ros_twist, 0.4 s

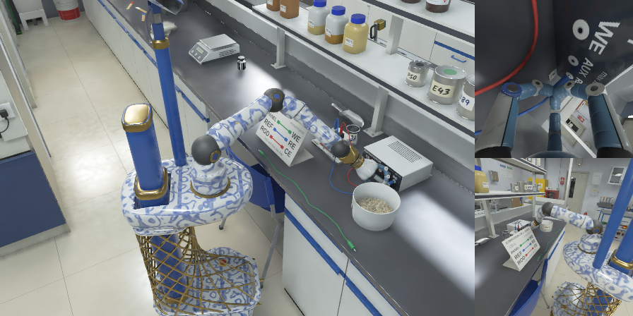R 772 -25 863, 75 -28 -60, 53 -28 80, 0, tips 0 -8 134, 5 3 130, -7 7 134. Base. Camera 118 -1221 2022, 3 78 -62, 100 -8 -5

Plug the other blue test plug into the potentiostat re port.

twist: {linear: {x: 0.020, y: 0.006, z: -0.001}, angular: {x: 0.00, y: 0.00, z: 0.00}}
gripper: {position: 0.000}
thumb: {thumb_x: 0.000, thumb_y: 0.005, thumb_z: -0.003}
index: {index_x: -0.005, index_y: -0.003, index_z: -0.003}
middle: {middle_x: 0.005, middle_y: -0.002, middle_z: -0.005}
cmd_vel: {linear: {x: 0.000, y: 0.000}, angular: {z: 0.000}}
